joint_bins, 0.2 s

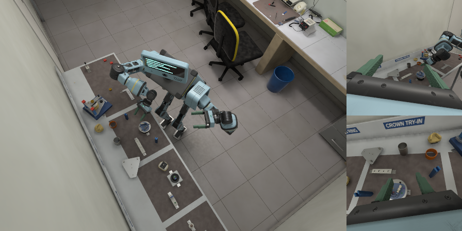R joints 147 13 -99 123 -113 93 115, 476 -15 1000, 72 -6 -69, -9 -100 0, 60. L joints 32 73 65 118 -51 70 -26, 345 386 1273, 67 -74 -7, -71 -62 -33, 110. Torso joints 344. Base. Camera 937 627 2513, -38 -26 -89, -63 77 4

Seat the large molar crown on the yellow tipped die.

131 154 122 145 125 128 127 139 128 128 128 128 128 128 128 255 128 128 128 128
